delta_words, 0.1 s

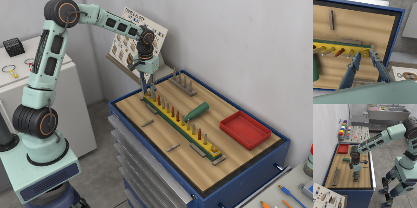R -83 832 1133, 0 100 0, -84 0 55, 35. Base. Camera 905, -4 63 78, 100 6 0

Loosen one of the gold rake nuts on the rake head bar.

R right 0 tipaway 0 close 35 B500500500
